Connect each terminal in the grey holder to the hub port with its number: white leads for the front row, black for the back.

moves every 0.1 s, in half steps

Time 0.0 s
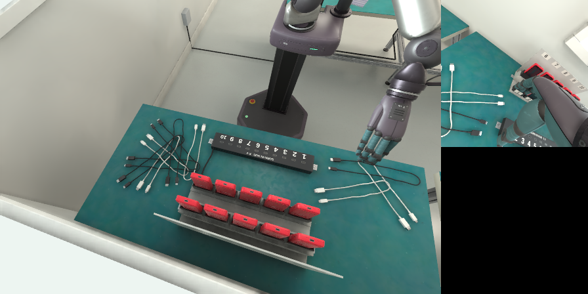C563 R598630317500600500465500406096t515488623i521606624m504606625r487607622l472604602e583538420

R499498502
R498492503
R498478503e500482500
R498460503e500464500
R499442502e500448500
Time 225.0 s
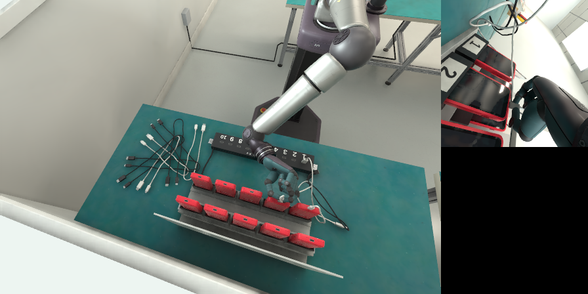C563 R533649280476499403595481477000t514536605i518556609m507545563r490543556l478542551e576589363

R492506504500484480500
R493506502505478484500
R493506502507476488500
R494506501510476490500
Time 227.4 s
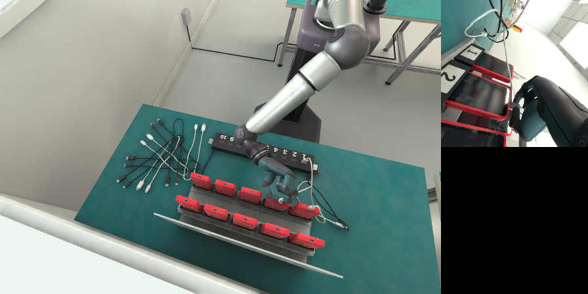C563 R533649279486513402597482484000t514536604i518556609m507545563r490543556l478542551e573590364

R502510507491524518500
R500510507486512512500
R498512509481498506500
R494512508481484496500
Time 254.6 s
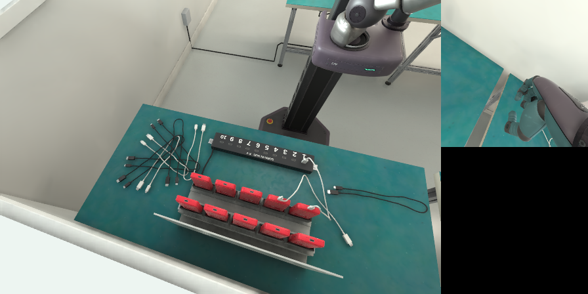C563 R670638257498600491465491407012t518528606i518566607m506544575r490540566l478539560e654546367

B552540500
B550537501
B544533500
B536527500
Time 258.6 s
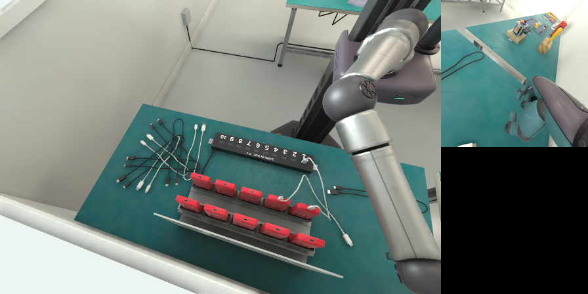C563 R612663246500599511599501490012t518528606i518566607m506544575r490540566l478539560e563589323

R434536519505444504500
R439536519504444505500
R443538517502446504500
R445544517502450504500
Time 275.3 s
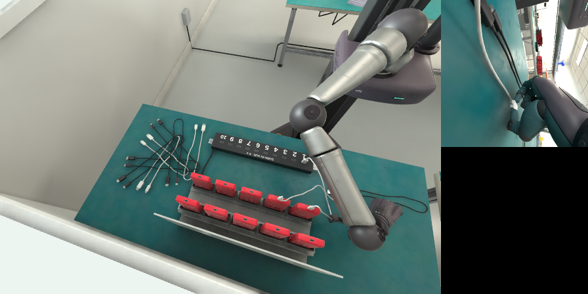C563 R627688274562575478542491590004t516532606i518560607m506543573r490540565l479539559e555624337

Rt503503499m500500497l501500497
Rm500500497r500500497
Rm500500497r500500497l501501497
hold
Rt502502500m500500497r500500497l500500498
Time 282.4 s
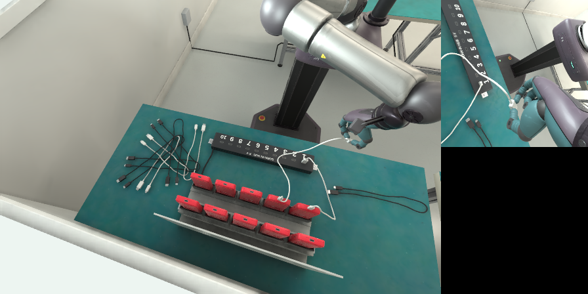C563 R586636321516595472474531591004t516533607i518559609m507545562r490544555l478542550e530571376

R459522512478466536500
R459524512480466537500
R459526512480466537500
R459526512482466539500
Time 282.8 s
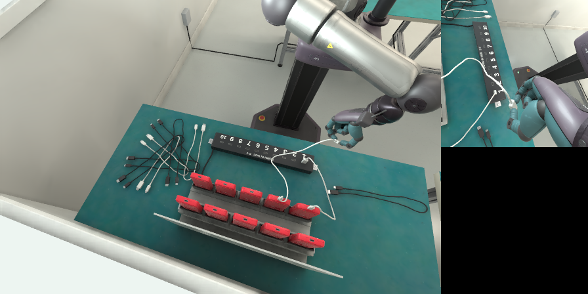C563 R579640322503593464452533581004t516533607i518559609m507545562r490544555l478542550e531566378

R459526512482466539500
R461528513482466539500t500507496e506482505
R463530513483468537500
R465530511483468537500t500508495i502489493
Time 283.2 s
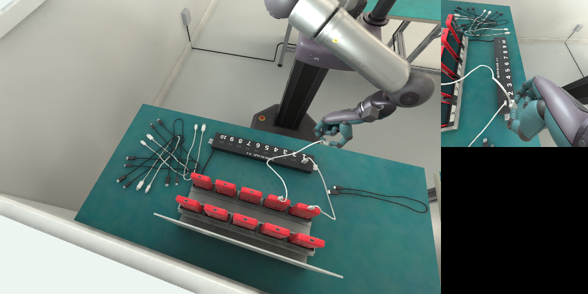C563 R573644324492589455433529568004t516533607i518559609m507545562r490544555l478542550e531563379

R467530511482468539500t500507496i502490494
R469532512482466539500t500509495i502488492
R472532511482466539500t501511494i503486491e513496485
R472534511482466539500t501513493i503485490
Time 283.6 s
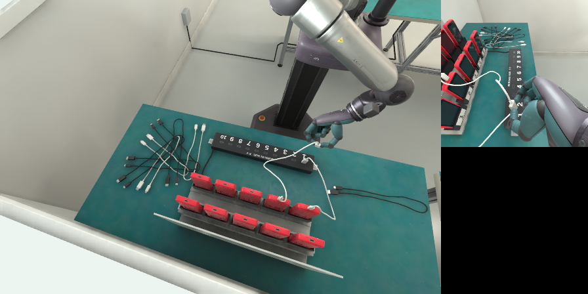C563 R567649324484582445417519553004t516533607i518559609m507545562r490544555l478542550e534561378

R472534511481466536500t502515492i504483489
R474534511480466535500t501511495i503487492
R474536511478466533500t501508496i501489494
R477540511476468532500t501507496i500490494e527514463
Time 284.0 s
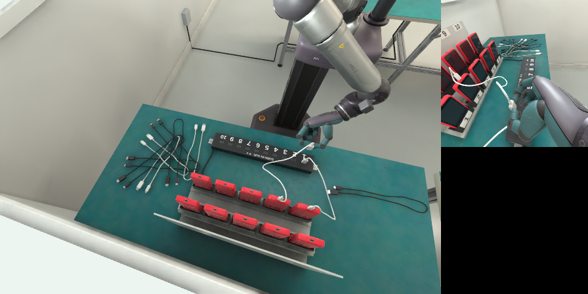C563 R563654325480572433407507535004t515533607i521559609m507545562r490544555l478542550e536562374

R472562511481474526500t501508496e532528454
R467584511487482518500e519548454
R470590507t501508496e507562460
R478584506t501510495i502488493e502566467
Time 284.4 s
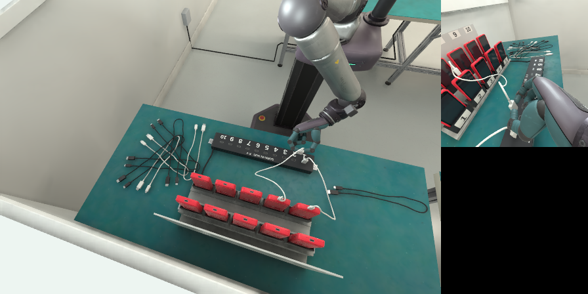C563 R558666326481565427403501526004t515533607i518559609m507545562r490544555l478542550e539567368

R488556506499498502500t502512493i503487491e497548480
Rt502511494i503488492e501528488
R498512503t501508495i502490494
hold
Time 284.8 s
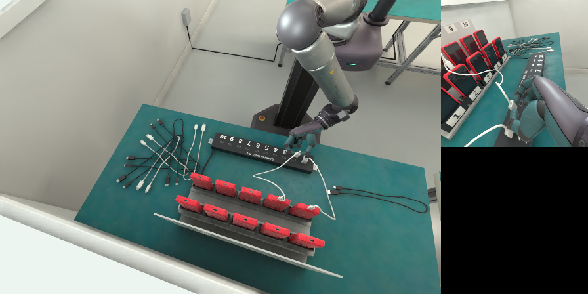C563 R558671326481565426403500525004t516533607i519559608m507545562r490544555l478542550e539573365

hold
hold
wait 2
R500506503490498497500
R500514503480496497500e508520486
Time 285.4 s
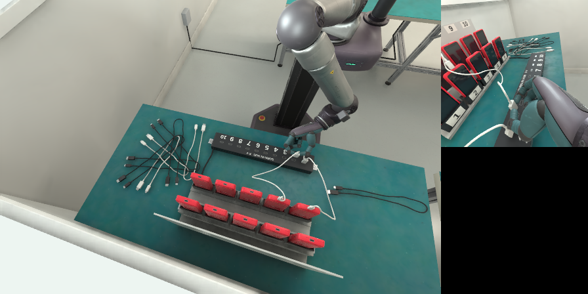C563 R558671326481564426403501525004t516533607i518559608m507545562r490544555l478542550e539574365

R499522504478496496500e514526481
R500524503481496499500e525522473
R500518503488498499500
hold
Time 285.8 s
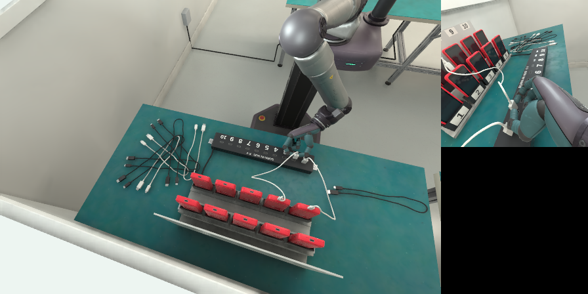C563 R558674326483556419403504523004t516533607i518559608m507545562r490544555l478542550e542577362

hold
hold
hold
R499502502500498500500
R499504502500494500500
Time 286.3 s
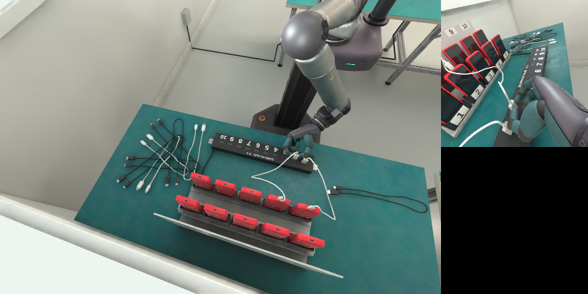C563 R558675326484556419403505523004t516533607i518559608m507545562r490544555l478542550e542578361

R499506502
R500506503
hold
R500504503
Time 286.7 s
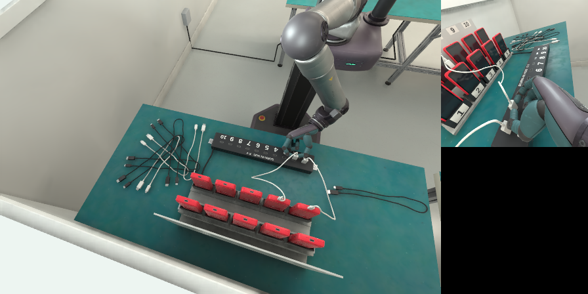C563 R558676326486556418402505520004t516533607i518559608m507545562r490544555l478542550e542578361

hold
R499502502
hold
hold
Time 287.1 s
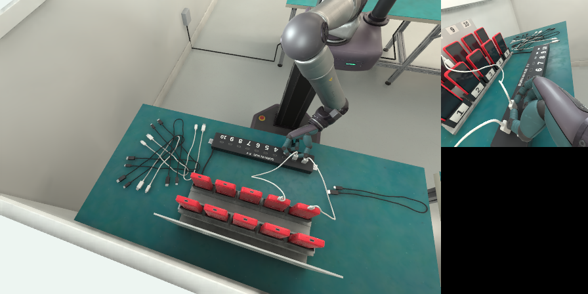C563 R558676326486556418402505520004t516533607i518559608m507545562r490544555l478542550e542578361

Rt500509495i502489494
Rt501511494i503488493
Rt501513493i503486492
Rt501515491i502485490
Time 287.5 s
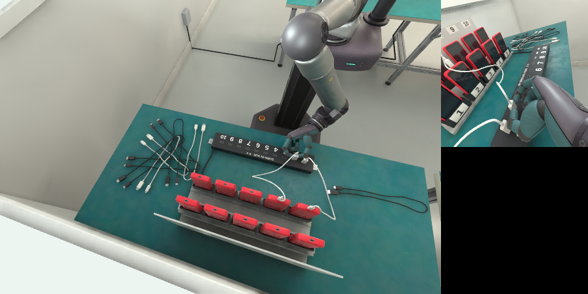C563 R558676326486556418402505520004t516533607i520559608m507545562r490544555l478542550e542578361

Rt501513492i501486491
Rt501514492i501485491
Rt501510495i500489494
Ri502488493
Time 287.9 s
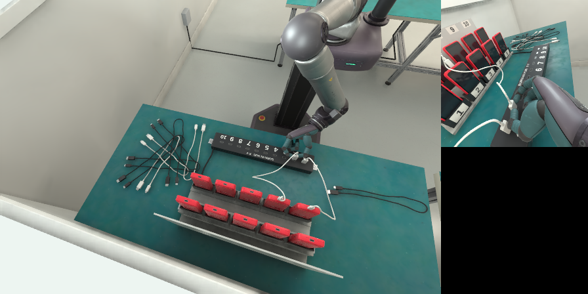C563 R558676326486556418402505520004t515533607i519559609m507545562r490544555l478542550e542578361

R500500500500498500500t501508496i500490494
R500502500500492503500t501509495i501489493
R500502500501486506500t501508495i500490494
R500504503498484506500t502510494i503488493
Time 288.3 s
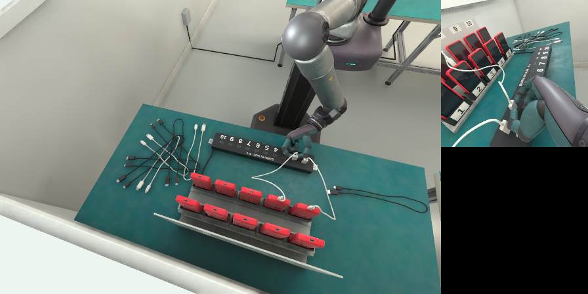C563 R558676326488556418401503516004t516533607i518559608m507545562r490544555l478542550e543578361

R500504503496488502500t501512493i503486492e514498491
R500504503494494498500t501514492i503485491e518498489
R499502504494502495500t501516491i501484489
R500504503496510492500t502518490i503482488
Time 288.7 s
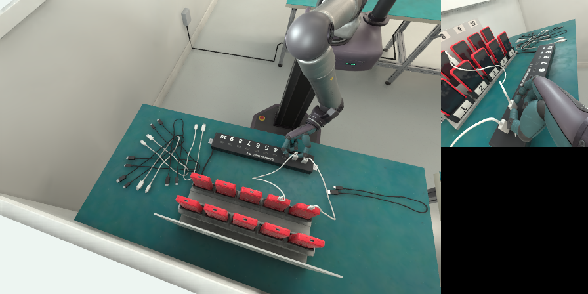C563 R558677326491553416401504513004t516533607i519559608m507545562r490544555l478542550e545577360

R500504503499518492500t502518489
R502502501502522491500
R502502501506522492500
R503502500506518495500
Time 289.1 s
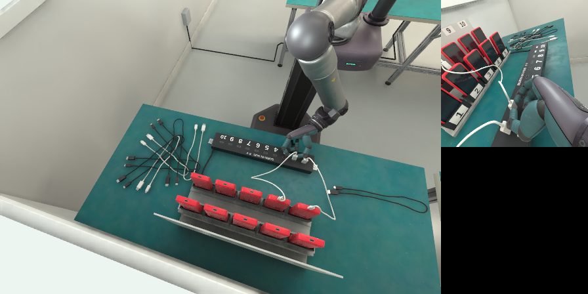C563 R557677326484555418403508524004t517533607i518559608m507545562r490544555l478542550e545577359

R503502500510514497500
R503502500509506502500
R503502500506498505500
R502502501499488504500
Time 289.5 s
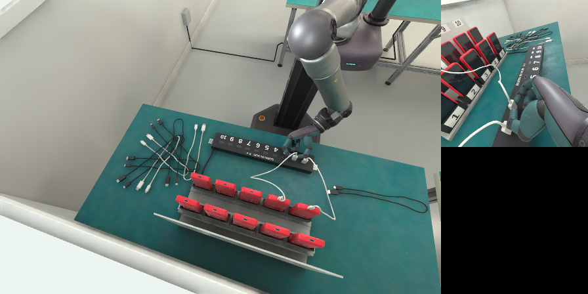C563 R557677326481558421404506527004t517533607i518559608m507545562r490544555l478542550e546576359

R500504503495484504500
hold
hold
R502502501
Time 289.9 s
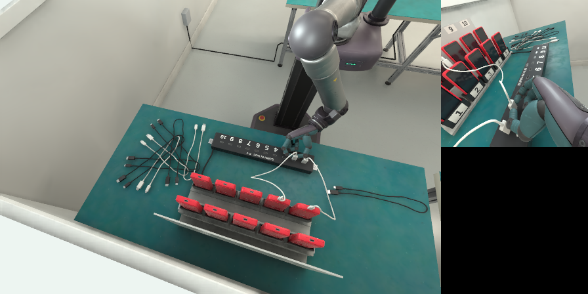C563 R558677326486556418402505521004t517533607i518559608m507545562r490544555l478542550e546576359

hold
hold
R503502500500498503500
R503502500504498505500
R506504499506492512500
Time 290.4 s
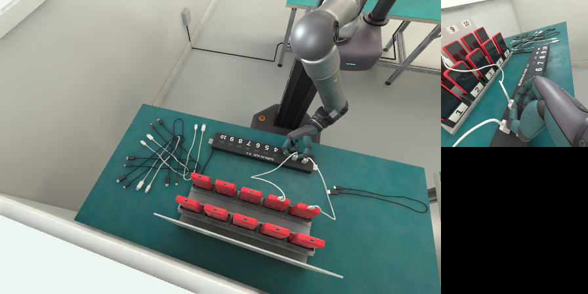C563 R558677326485556419402503520004t517533607i518559608m507545562r490544555l478542550e547576358

R506504499508488516500
R506506499502484514500
R504506501497486508500e518506486
R503506502493492500500e519504487
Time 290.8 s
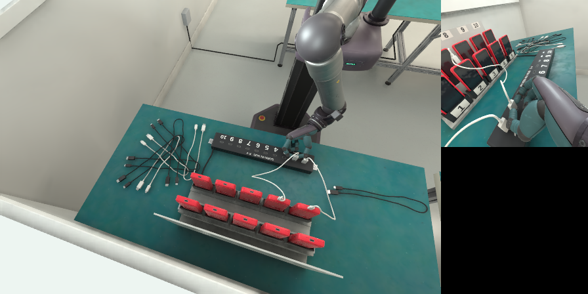C563 R558677326487556418401497513004t517532607i518559608m507545562r490544555l478542550e550576356

R502508501492500494500t500519488
R502508501494510491500
R502506501498516489500
R502506501503520490500
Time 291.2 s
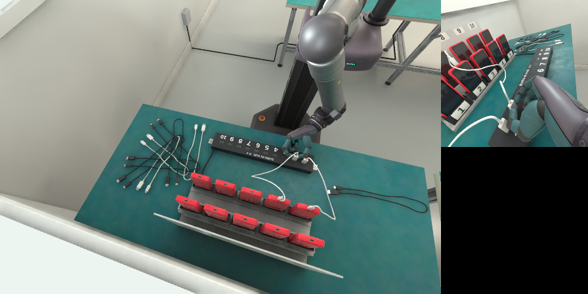C563 R558677326486555417402501517004t517532607i518559608m507545562r490544556l478542550e551576356

R503506500506522489500
R504504498509520492500
R504504498511516496500
R504504498510508500500
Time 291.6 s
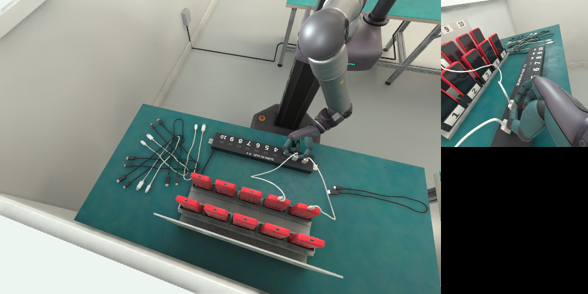C563 R558677326480559421404503527004t516533607i518559608m507545562r490544555l478542550e551574356

R503506500509500504500
R503506500504490505500
R502506501496484505500
R500506503493486502500
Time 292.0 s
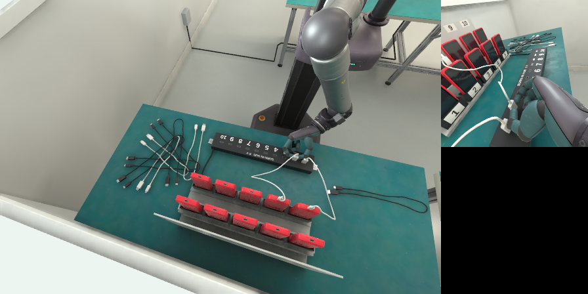C563 R558677326482559421403500523004t516533607i518559608m507545562r490544555l478542550e552574356

hold
R503506502
hold
hold
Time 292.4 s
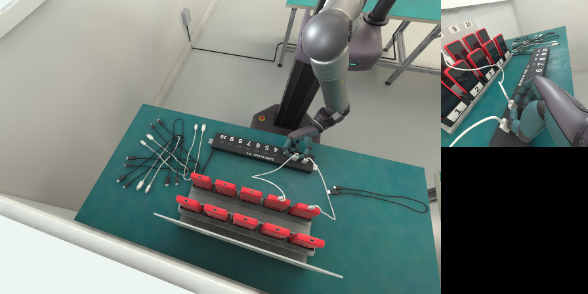C563 R558677326483557420402500521004t516533607i518559608m507545562r490544555l478542550e552574356

R502506501500492503500
R502506504498486506500
R502508504495484506500
R502508504492486501500
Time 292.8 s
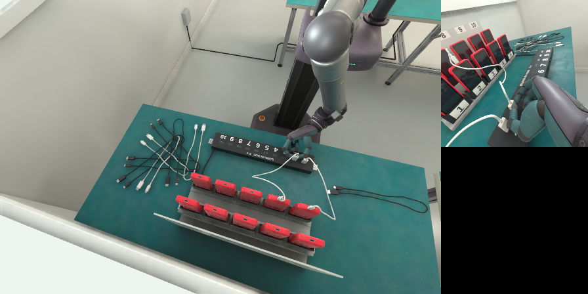C563 R558677326486556418401498515004t517533607i518559608m507545562r490544555l478542550e553575355

R502508504491492498500e491520498
R502508504490500493500t500519487i504482490
R500508503494508491500
R500508503497516488500
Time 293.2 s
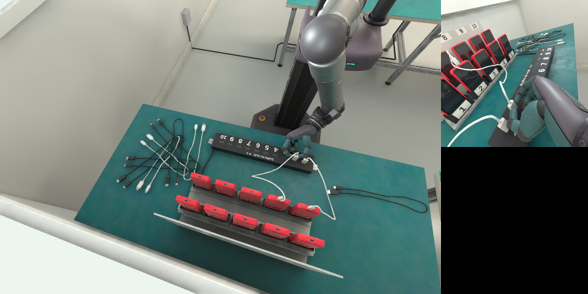C563 R558677326487553416401500515004t517533607i518559608m507545562r490543555l478542550e552576355

R502508501499520487500
R502508501504522488500
R504508501507520490500
R504508501509516494500
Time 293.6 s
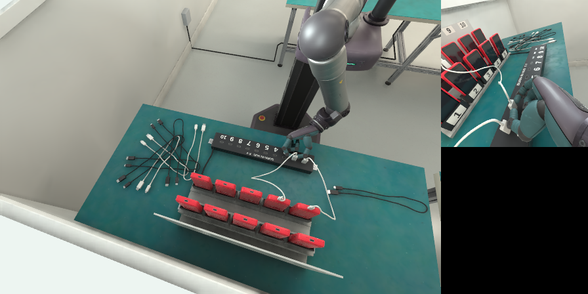C563 R558677326482556419403504525004t516533607i518559609m507545562r490544556l478542550e551575356

R504508498508508499500
R504508498508500503500
R503508500501490506500e505512494
R502508501494484505500e499518494
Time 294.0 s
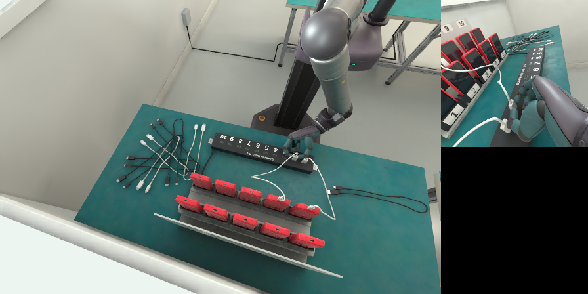C563 R558677326481558421403502525004t516533607i518559609m507545562r490544555l478542550e552574356

hold
hold
hold
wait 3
R502504501t499518487i504481487
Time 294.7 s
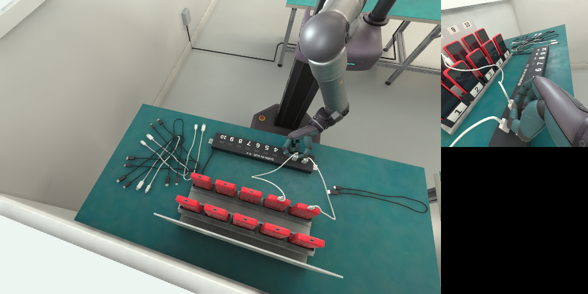C563 R558677326483556419402501521004t517533607i518559609m507545562r490543555l478542550e551575356

R499500502500500500500t499515491i503485491
Rt500505497i501494497
Rt501499500i499501500
Rt501496500i499503500
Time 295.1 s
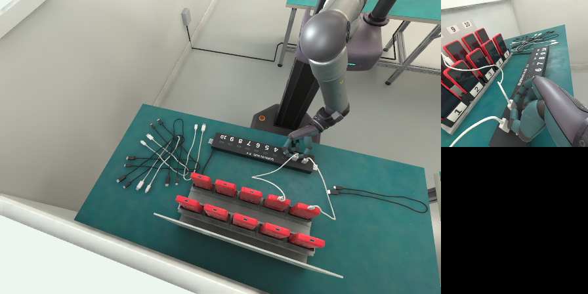C563 R558677326483557419402501521004t516533607i518559609m507545562r490544555l478542550e551575356

R499500502t501494500i499506500
Rt501494500i499508499m500499505r500497503l501498502
Rt501497500i499505499m500499506r500496506l501498505
Rm500500506r500498508
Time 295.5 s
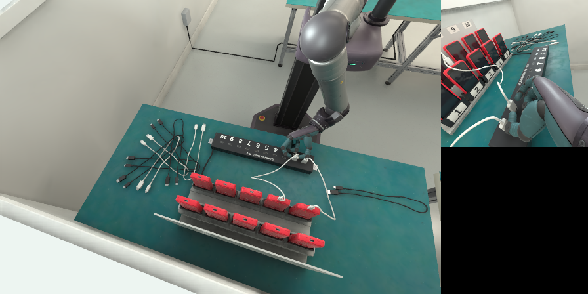C563 R558677326483557419402501521014t517527607i517567608m507544566r490540558l478540552e551575356

R499498502498502499500t500501500m500500506r500499508l501499506
R500488500500510500500m500500506r499501509
R500476497500520500500r499501509l500500504
R502468494502526501500
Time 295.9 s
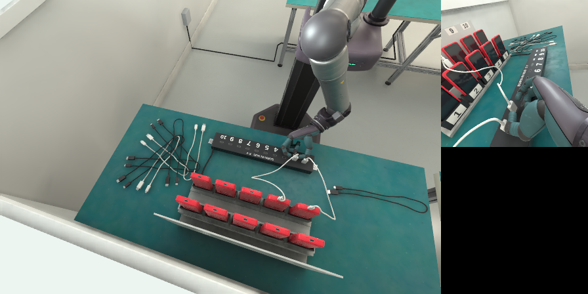C563 R558676326480557420403501525013t517527607i517567608m507544573r490540569l479539559e552574356

R503466492502528501500r500500499l500500501e505484504
R504474495502522501500r500501497
hold
Rr501500498
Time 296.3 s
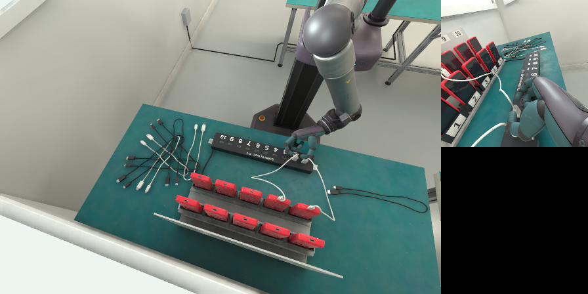C563 R558672325470558424407500537013t516528607i517567608m507544574r489541568l478539560e552572356

Rt501505500i501495500
hold
Ri501495500r500500499
Ri501495500
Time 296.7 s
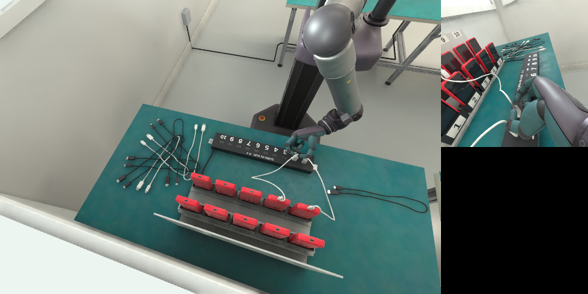C563 R558672325469558424407500537006t517532607i518562608m507544574r490540567l478539560e552572356

Ri500495500
Rt501502500
Rt500503500
Rt500504500
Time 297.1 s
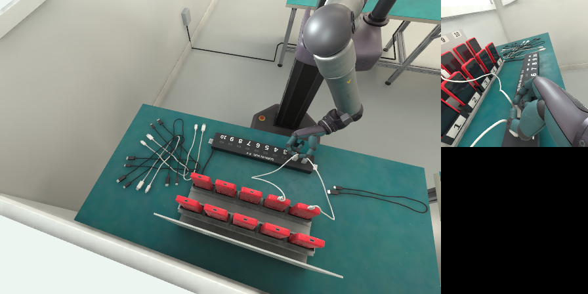C563 R558672325469558424407500537002t518534607i518558608m507544574r490540566l478539560e552572356

Rt500500499i500498499
Rt501503497i501494497m500500498r500500498l500500498
R499500502t500500499i500498499m499500500r500500499l501500500
R499504502t501504498i501496498m500500499r500500498l501500499
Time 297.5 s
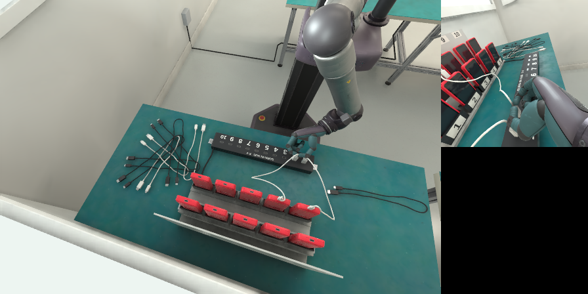C563 R558672325469558424407500537000t518537605i519554606m506544573r490540565l479539559e552572356

R499508502t499500502i499503502m500500502r500500501l500500501
R499512502
R499512502t499499501l500500501
R499512502
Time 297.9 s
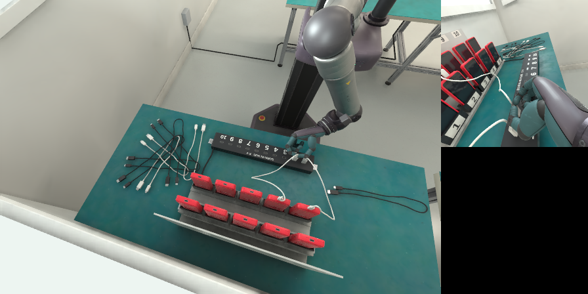C563 R558673325469557424407500537000t518537606i519556607m506544575r490540566l479539559e553573356

R499516502
R502518501500500500500i499502501
R502520501t499499501
hold
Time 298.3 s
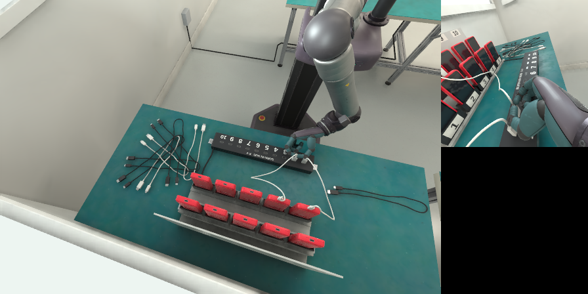C563 R557674325469557424407500538000t519538605i519556606m506544575r490540566l479539560e553574355

Rt498499502i499502502
Ri499503503
Rt497498502
Rt497498502
Ri499503503
Ri499503504
Rt496497503
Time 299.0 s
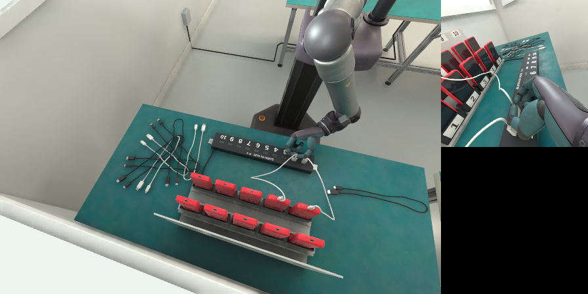C563 R557674325469557424407500538000t519538606i519556607m506544575r490540566l479539560e553574355

R500510500i499504504
R500502500t495497502
R500492503t495490502i498511503e494494505
R506480519t495486503i497514503e494486508
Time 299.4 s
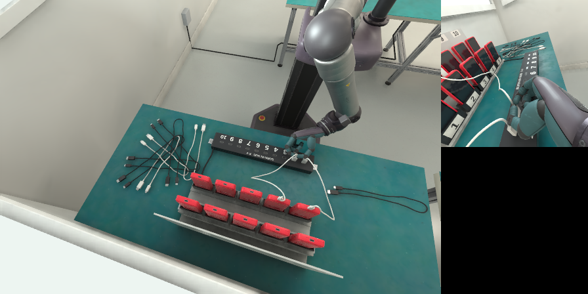C563 R558674325469557424407500538000t518537606i518559609m506544575r490540566l479539560e553574355

R515468541t495485503i497513501e497482508
R523452557t499492500i500501498e501470508
R526442566t503502498i501496498e504464511
R519452551t504505498e503470510
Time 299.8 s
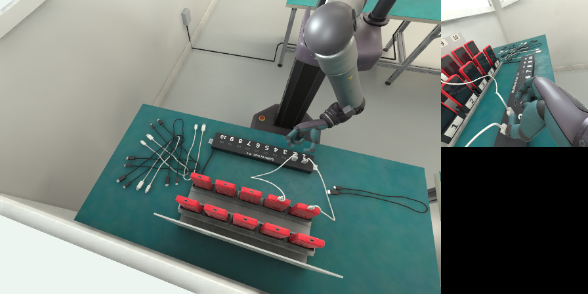C563 R560668332469557424407500537016t515524608i517567608m506544575r490540566l479539560e553570357

Rt502505498i500497499
R504486515t501503499
hold
hold
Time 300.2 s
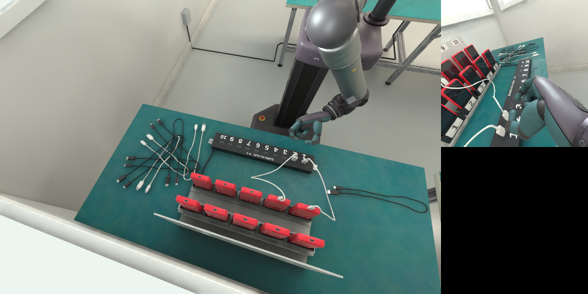C563 R562665335469557424407500538010t517530606i517565608m506544575r490540566l479539560e553568358

hold
R502464507
R503430512e497434535
R505398516e496402556
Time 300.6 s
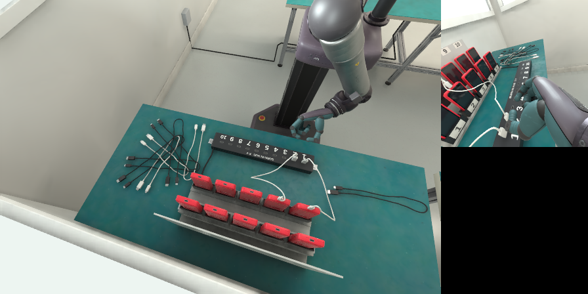C563 R562659336469557424407500537010t517530606i517565608m506544575r490540566l479539560e553564359

R504386518e495390571
R504382518e501384583
R504386515e505388588
R502416511
